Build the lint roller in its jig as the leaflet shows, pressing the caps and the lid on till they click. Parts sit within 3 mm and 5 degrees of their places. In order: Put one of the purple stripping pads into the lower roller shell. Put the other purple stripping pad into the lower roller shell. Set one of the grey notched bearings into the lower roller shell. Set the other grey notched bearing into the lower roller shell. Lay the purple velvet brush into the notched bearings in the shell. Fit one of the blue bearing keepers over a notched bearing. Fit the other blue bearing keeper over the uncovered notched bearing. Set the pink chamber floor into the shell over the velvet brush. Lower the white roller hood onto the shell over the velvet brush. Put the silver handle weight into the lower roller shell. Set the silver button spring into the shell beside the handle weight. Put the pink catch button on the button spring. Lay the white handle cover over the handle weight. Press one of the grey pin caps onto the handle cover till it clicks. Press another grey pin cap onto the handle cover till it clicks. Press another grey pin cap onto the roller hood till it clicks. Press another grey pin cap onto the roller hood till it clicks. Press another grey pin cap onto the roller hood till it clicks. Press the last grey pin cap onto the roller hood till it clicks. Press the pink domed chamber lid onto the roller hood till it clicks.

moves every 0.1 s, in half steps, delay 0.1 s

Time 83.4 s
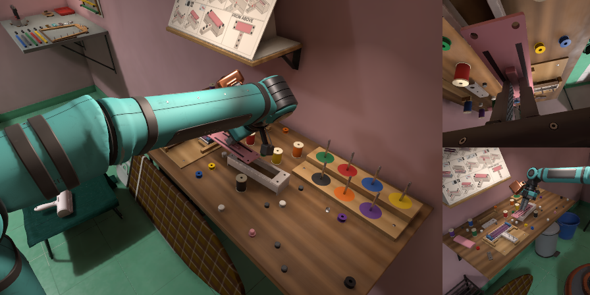C539 R503624417462581544425500434011

R396500613502504500500
R408500622
R420500628502504502500
R434500627
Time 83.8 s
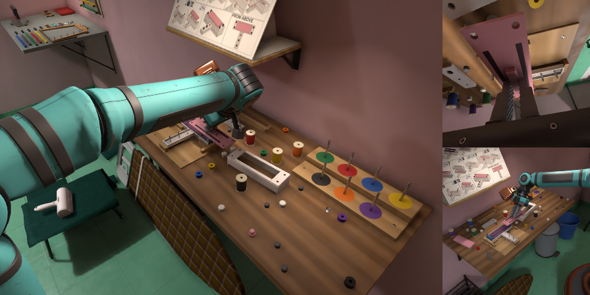C539 R487624434463581545424500436011

R446504617
R463508592502498500500
R475512565
R488510537
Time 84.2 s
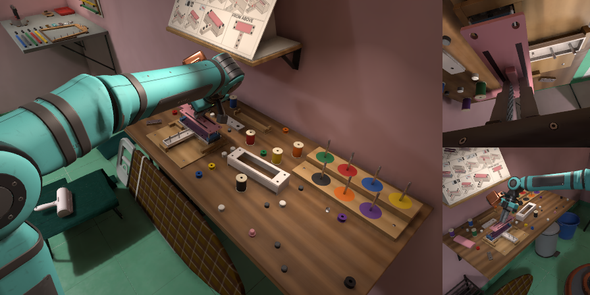C539 R478625452463581545423500436011

R495506518500498500500
hold
hold
hold
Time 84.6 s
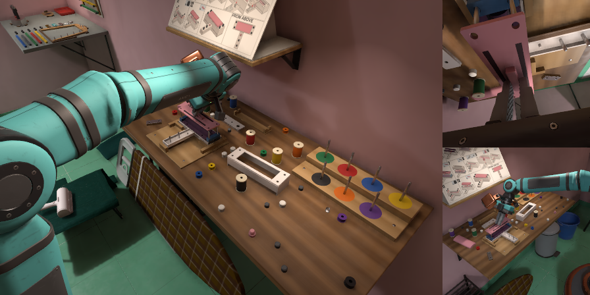C539 R476626457462581545424500435011

hold
hold
R500498496
R502496494
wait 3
